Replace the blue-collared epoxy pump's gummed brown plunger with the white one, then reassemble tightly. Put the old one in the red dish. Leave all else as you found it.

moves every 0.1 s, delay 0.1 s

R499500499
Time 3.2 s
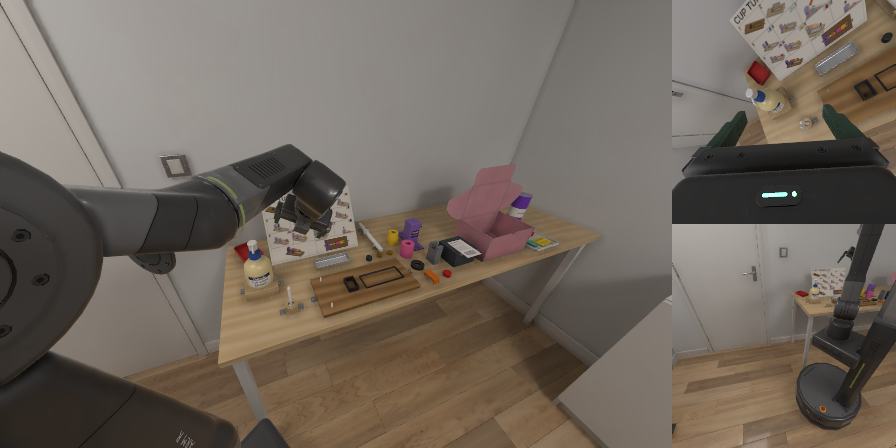C531 R473582382467573560592540501110e456512265 E451531

R499499499
Re500504499
R500499500e500508498
Re499512497
Re499514496
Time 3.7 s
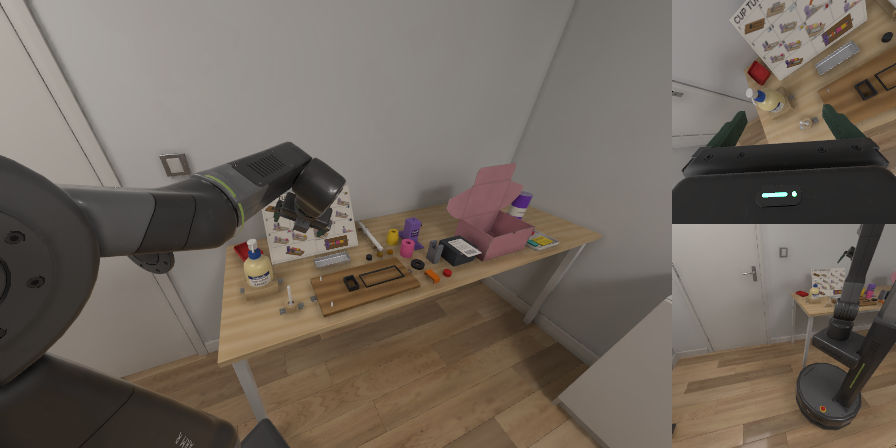C531 R473580382467573560591540501110e456512265 E451531

Re499517496
Re499518496
Re499519496
Re499520497
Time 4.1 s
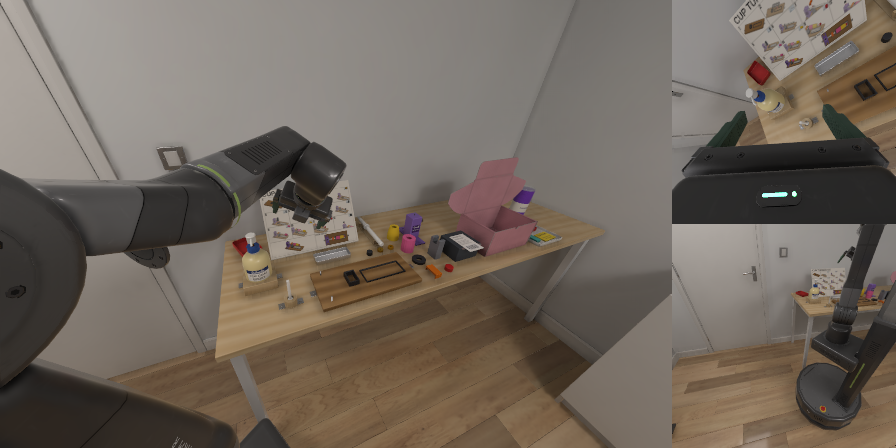C531 R473572382467573560592540501110e456514263 E451531

Re499520497
Re499519498
Re500517499
R499500500e500514499
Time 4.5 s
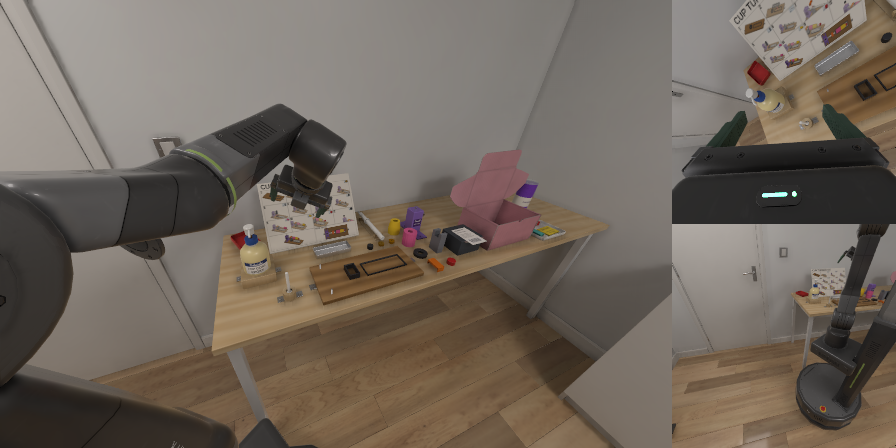C531 R473563382467573560592540501110e455513262 E451531

Re500511499
R499501499
Re500505500
hold
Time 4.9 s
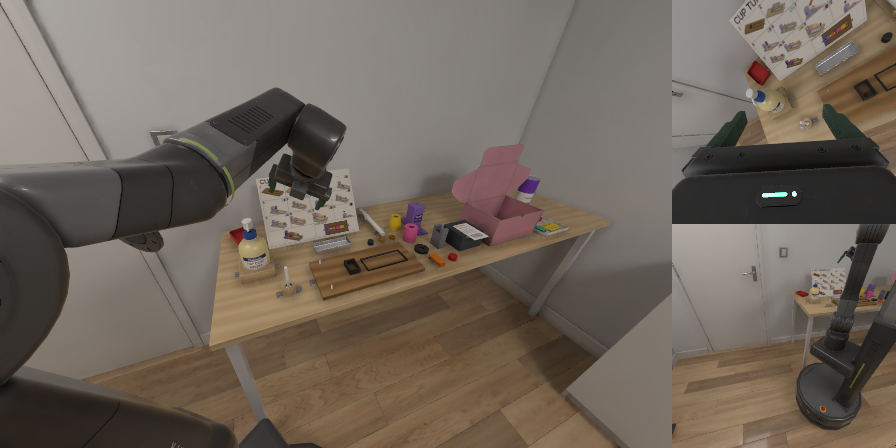C531 R473559382467573560591540501110e455513262 E451531

hold
hold
hold
R499500500503494495500
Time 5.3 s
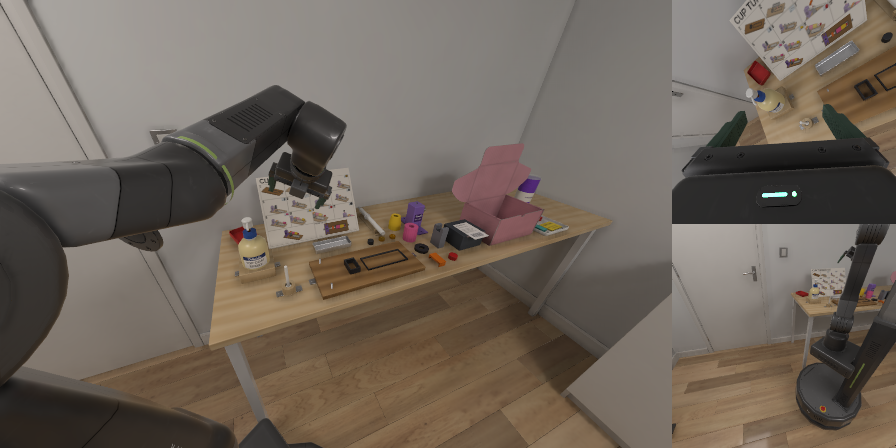C531 R473559382467573560591540501110e455512262 E451531

R499500500506486488500
R499500500510477481500
R499500499513470476500
R500500499516465472500
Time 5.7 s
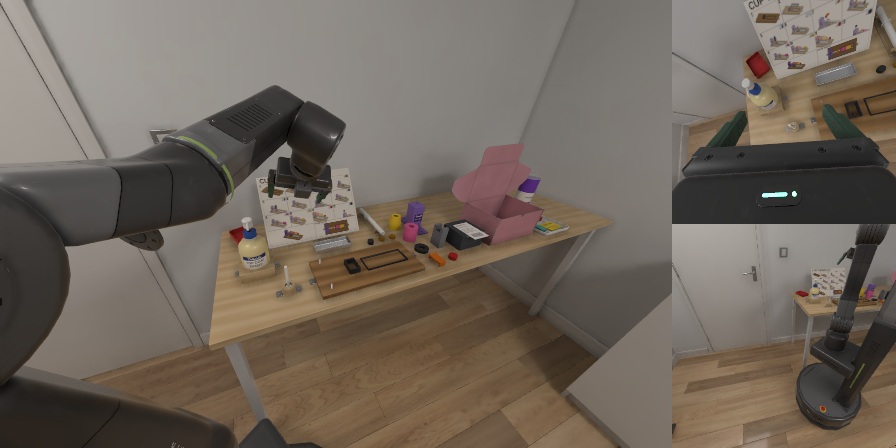C531 R473559383467573560594518529110e455512262 E451531

R500500499517462469500
R499500500518461468500
R499499500518461468500
R499499499517461468500
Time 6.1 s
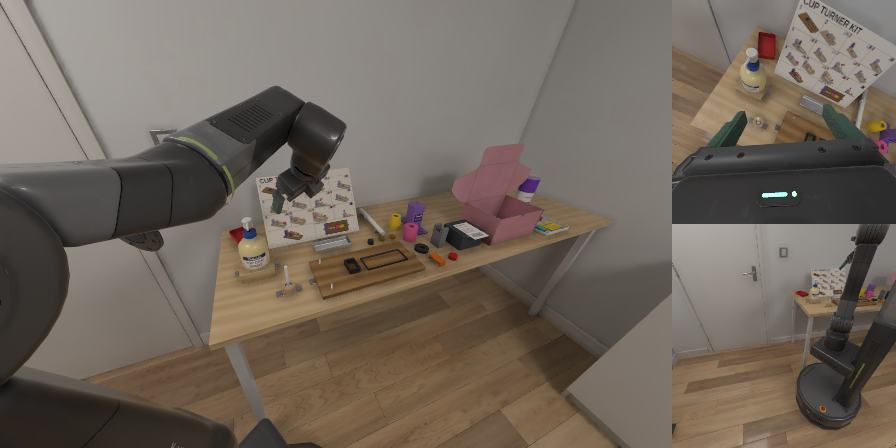C531 R473559382467573560559466573110e455512262 E451531

R499500499517461468500
R499500500517462469500
R500500500516464470500
R500500500515468473500
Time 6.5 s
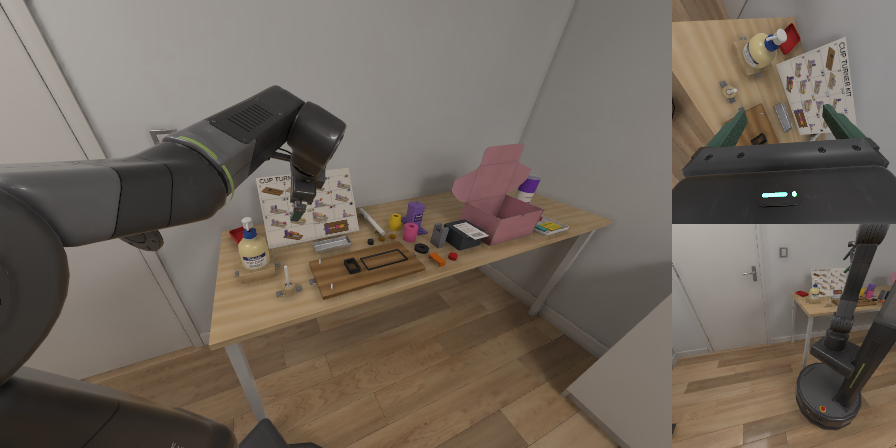C531 R473559382467573560480433571110e455512262 E451531

R499500499512473478492
R499500499508480483500
R499500500505486486484
R498501500504488487500
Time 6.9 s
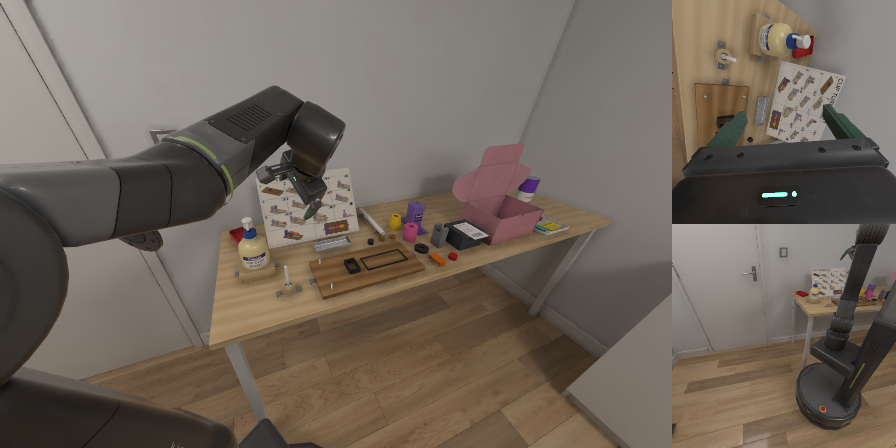C531 R473559382468574560444435551110e455512262 E451531

R495502501504489487480
R491505503504489487500
R486507506503489488492
R480510509503489488500
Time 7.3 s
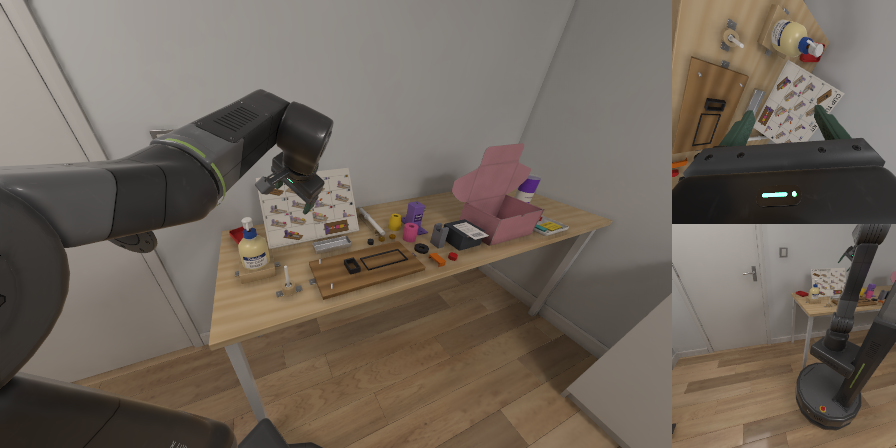C531 R470561384473577558422447534078e456512262 E451531

R473514511504489488492
R467517514504489488500
R463519516504489488492
R460521517504489488500
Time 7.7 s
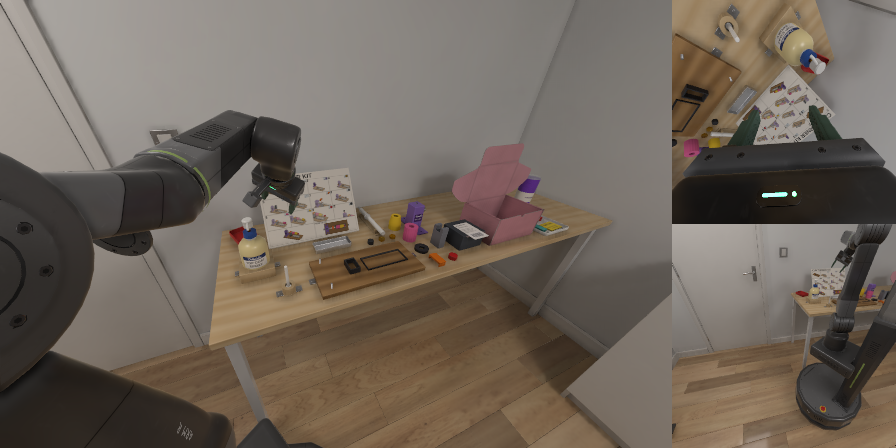C531 R458567389477578558411459519062e456512263 E451531

R458522517504489488500
R459521518504489487500
R462520517504489488500
R468518514504488488500
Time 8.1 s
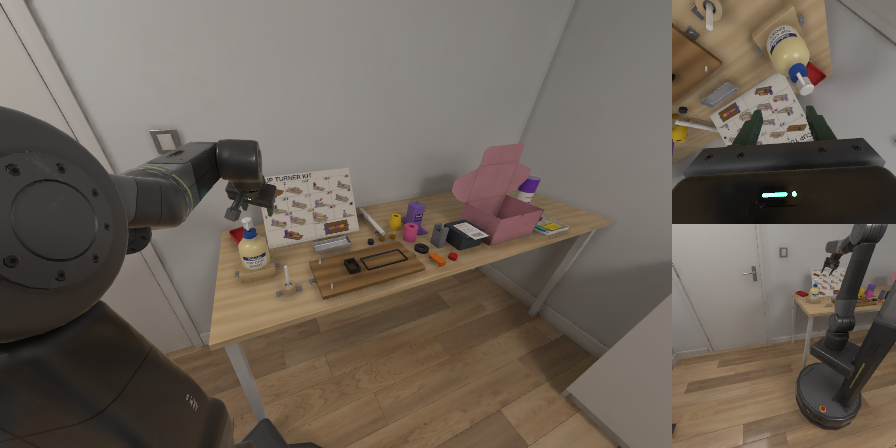C531 R439578398483578560402479499062e455513273 E451531

R473516512504489488500
R479512510503490489500
R484509507503491491500
R490505504502494494500
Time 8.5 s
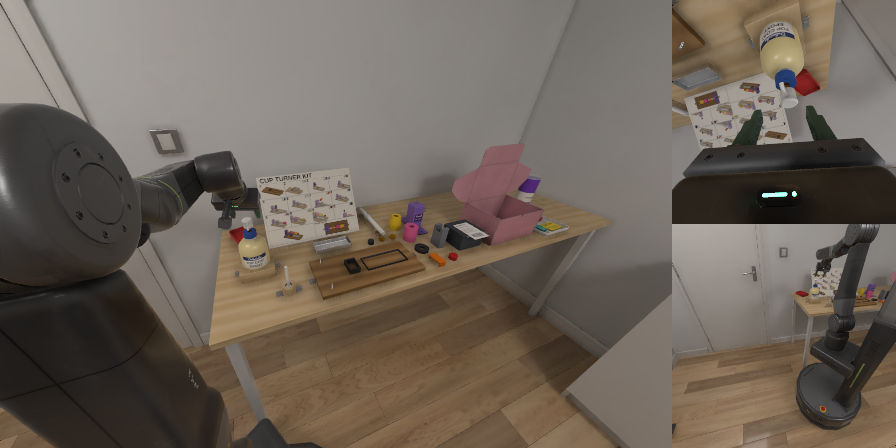C531 R430583403486578561401495484062e452513278 E451531

R495503502501497496500
R498501501
hold
hold
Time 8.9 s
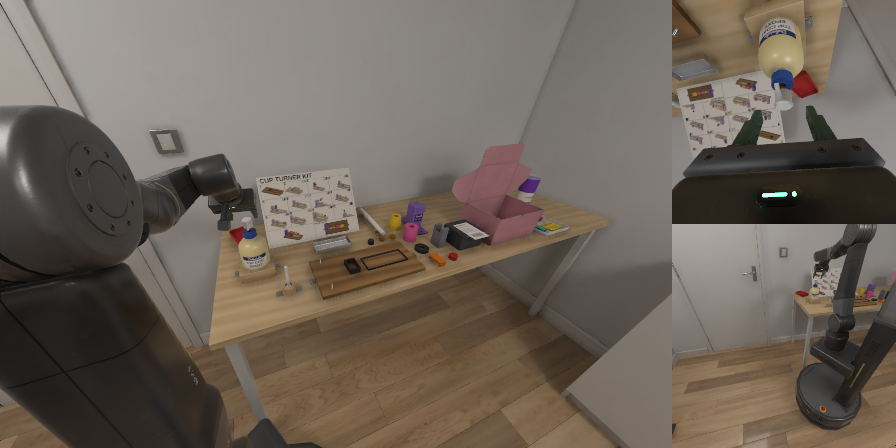C531 R427585404488578561402500480062e451514281 E451531

hold
hold
hold
hold
R500499498
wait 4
R500499499e501504498
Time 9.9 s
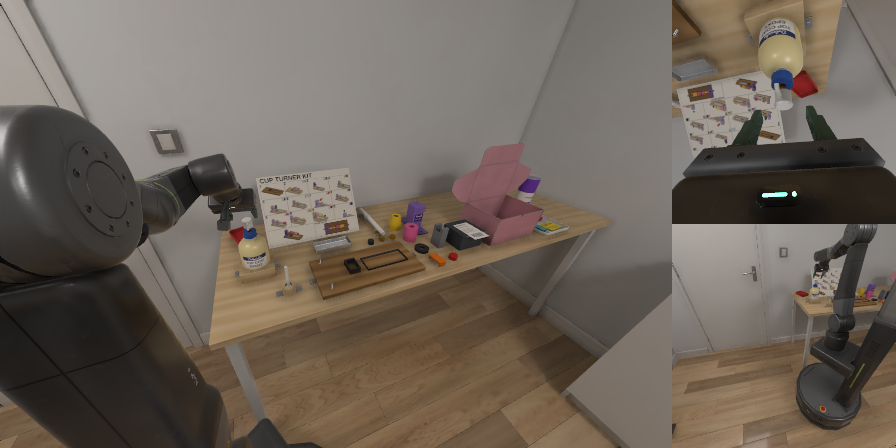C531 R427584403488578561402500480062e451514280 E451531

Re501509497
Re502513496
Re502516496
Re502516496
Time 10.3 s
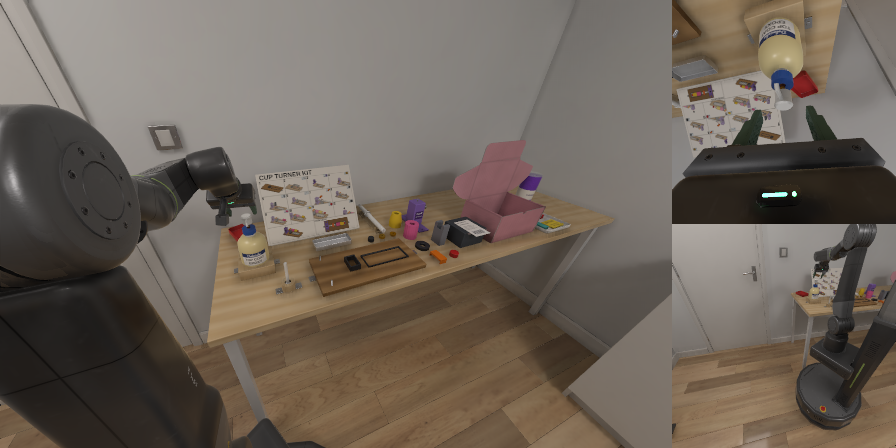C531 R427580403488578561402500480062e451513279 E451531

R500498500501499500500e501515497
Re501512497
R500500499
hold
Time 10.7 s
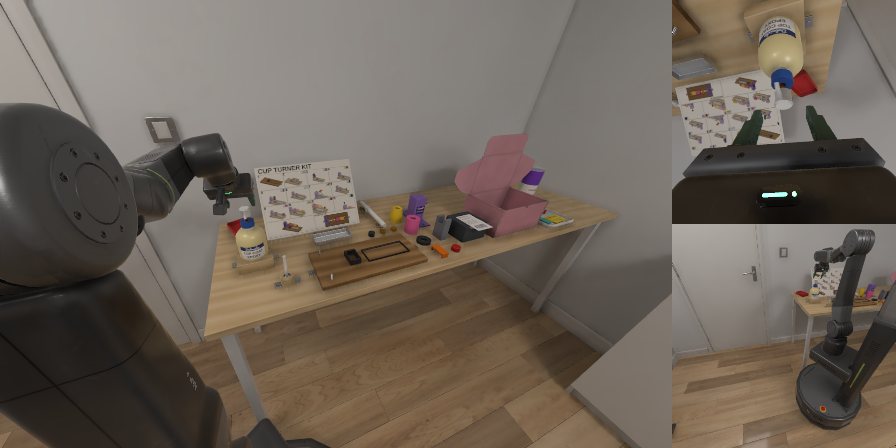C531 R427574403487578562402500479062e452513278 E451531

hold
hold
R499507505500501500496
R498513510500501500491
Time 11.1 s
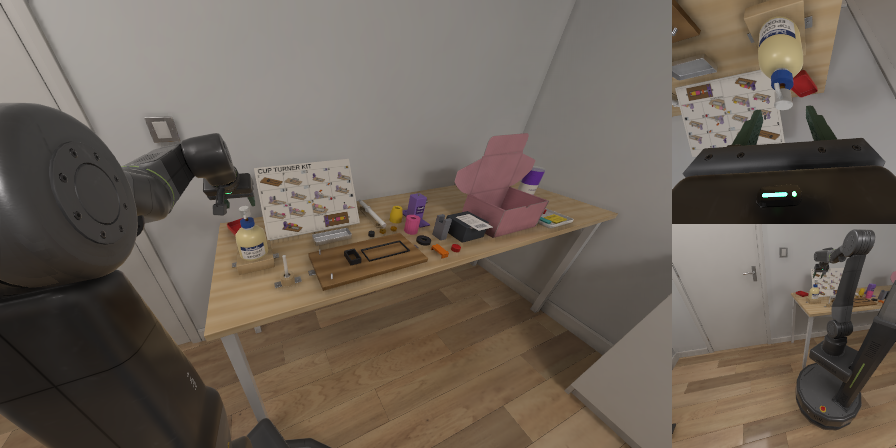C531 R427575404487578562402500480062e451513279 E451531

R497518514
R498519515500500500488
R498517513
R498512509
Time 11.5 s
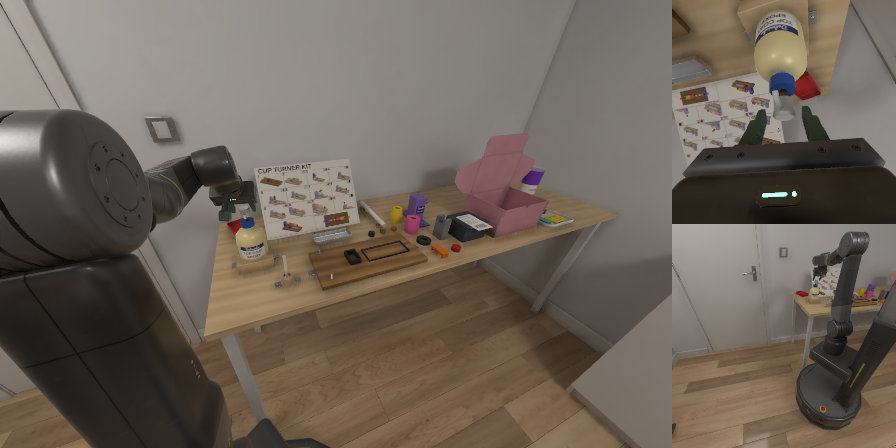C531 R426583411488578561402500480050e449515286 E451531

R499505504
hold
R500499499
R499499499500500500460
R499500499500500500460
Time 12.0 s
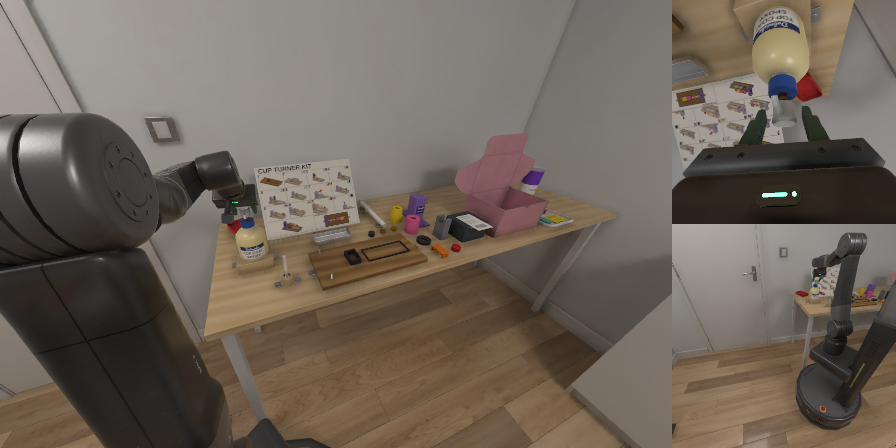C531 R426585412488578562402500480050e448515288 E451531

R500500499500500500460
R500499499500500500460
hold
hold
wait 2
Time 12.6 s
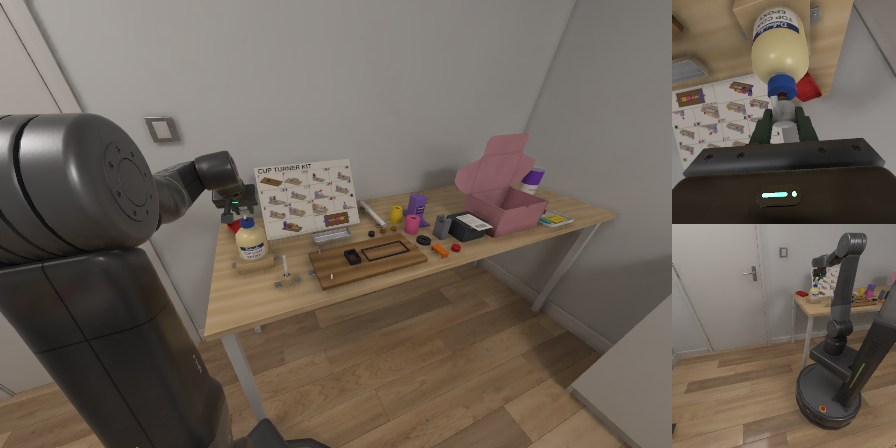C531 R426585412488578561402500480032e448515288 E451531

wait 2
R500490499
R500480497
R499475490500498500500
R497478482500496500500
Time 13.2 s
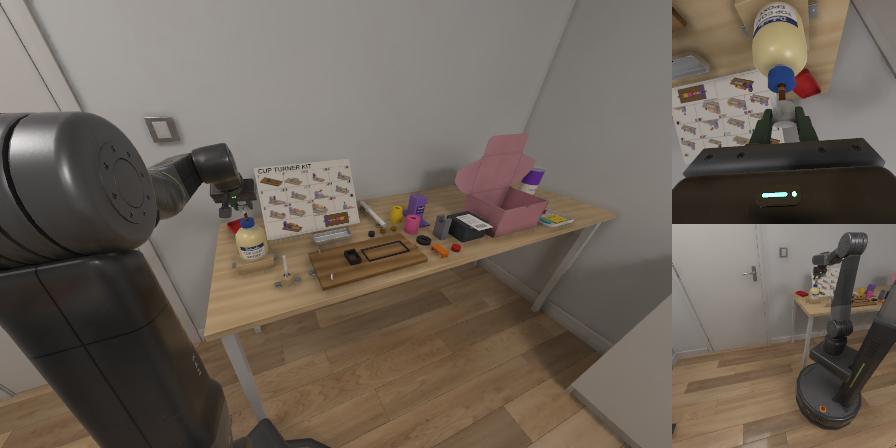C531 R426578410487578561402500479032e449515285 E451531

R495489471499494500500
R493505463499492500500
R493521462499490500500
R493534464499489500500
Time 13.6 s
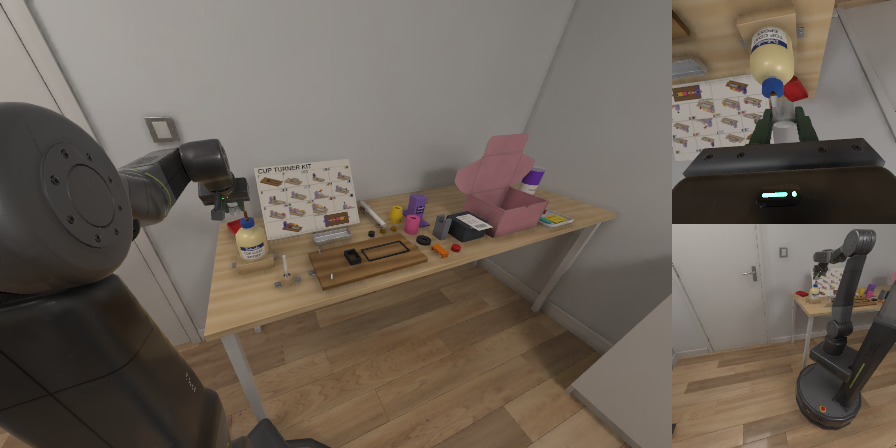C531 R423578398481578559405500470032e452513277 E451531

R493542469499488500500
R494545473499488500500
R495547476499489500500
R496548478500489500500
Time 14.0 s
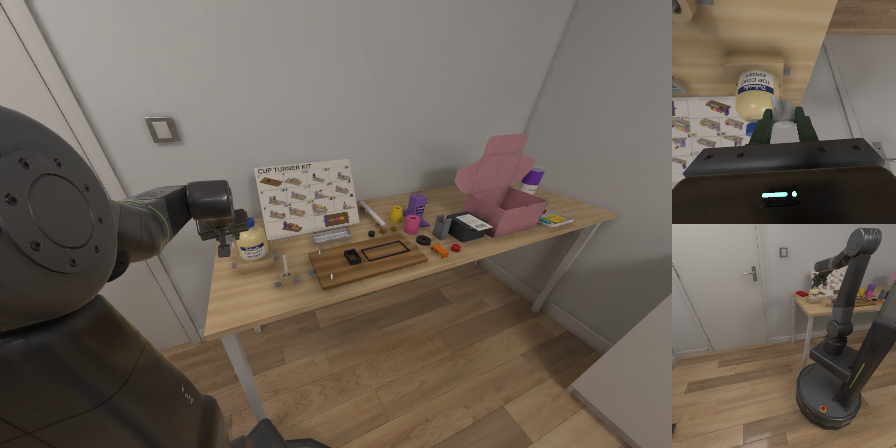C531 R420599384470579554413500451031e454513271 E451531

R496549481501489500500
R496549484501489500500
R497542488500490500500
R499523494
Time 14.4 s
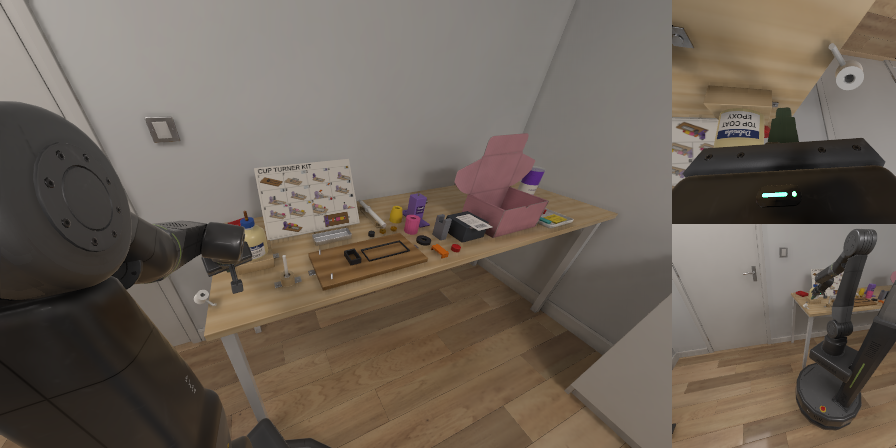C531 R419620377461578549421500438000e452513278 E451531

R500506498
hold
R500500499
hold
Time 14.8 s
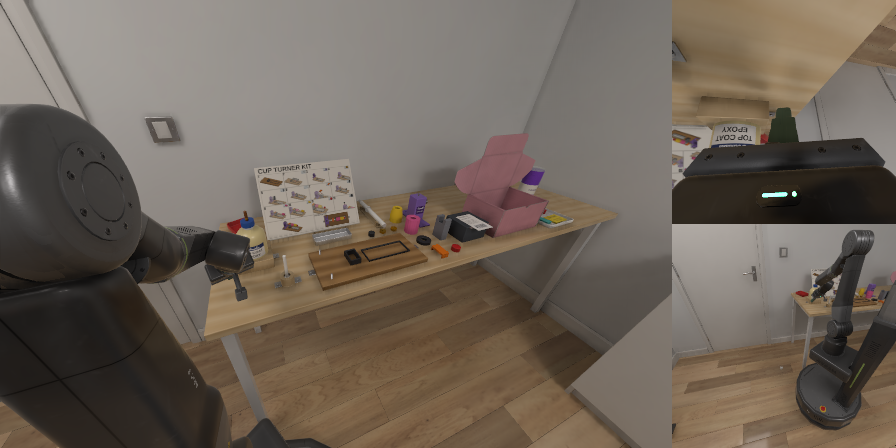C531 R419622377461578548422500437000e451513279 E451531

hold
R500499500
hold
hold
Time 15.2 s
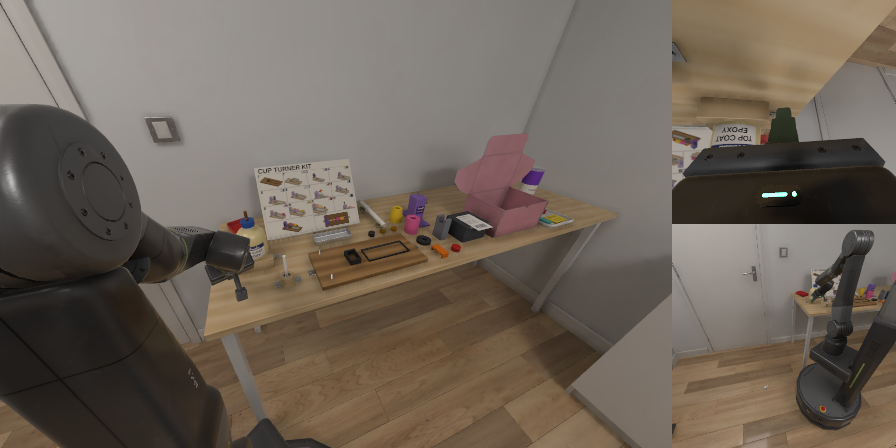C531 R419622377461578548422500437000e451513279 E451531

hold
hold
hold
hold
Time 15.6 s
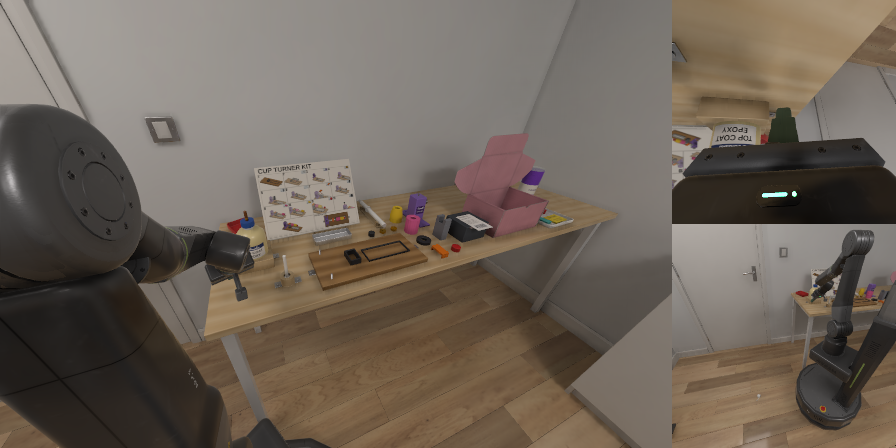C531 R419622377461578548422500437000e451513279 E451531

hold
R495497492500500500510
R490495482498500499524
R485493470495501496500
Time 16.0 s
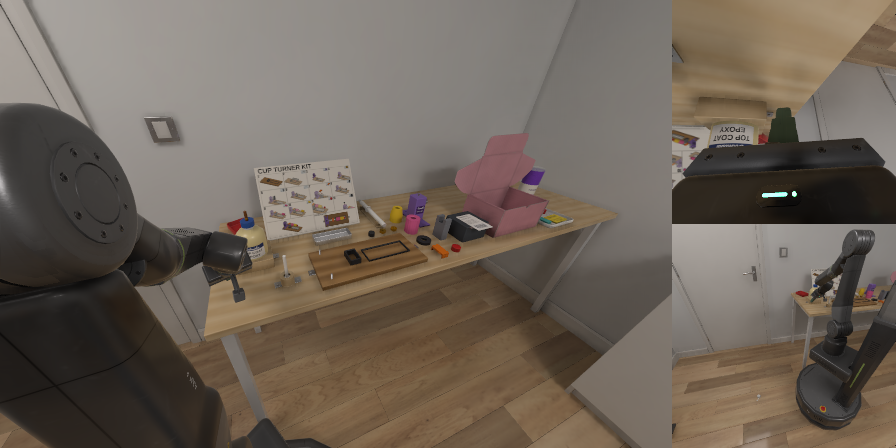C531 R417620373461579547422500437004e452513276 E451531

R481493461492501494539
R478493455490501493500
R477494453489501493519
R477495452489501493500
